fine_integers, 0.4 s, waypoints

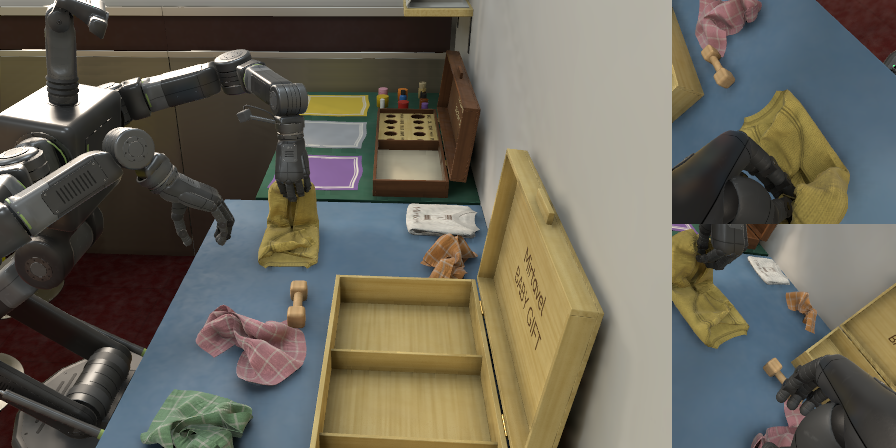R 425 -296 972, 0 0 -100, 92 39 0, 42, tips 15 18 124, 21 75 125, 4 75 125, -12 76 121, -28 78 109. L 534 41 907, 0 44 -90, -6 90 44, 0, tips 10 -41 124, 19 -52 125, 5 -55 127, -13 -47 122, -27 -49 110. Base. Camera 767 -1340 1561, -8 88 -47, 100 8 -1
42457,-29648,97181,-17288,-26231,-2,4165,1491,1847,12436,2112,7498,12543,442,7527,12542,-1248,7617,12136,-2764,7763,10937,53398,4090,90688,-936,30440,7011,0,1007,-4066,12413,1881,-5167,12510,452,-5468,12666,-1269,-4740,12166,-2728,-4866,10962,0,0,0

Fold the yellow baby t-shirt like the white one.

42462,-29680,97159,-17289,-26224,-7,4163,1480,1878,12475,2108,7503,12471,446,7518,12540,-1251,7598,12132,-2752,7805,10939,53705,1844,90327,-956,30060,8120,0,1908,-7391,10738,1963,-3536,11780,495,-4213,12023,-1261,-4783,12152,-2713,-4908,10960,-5,18,0
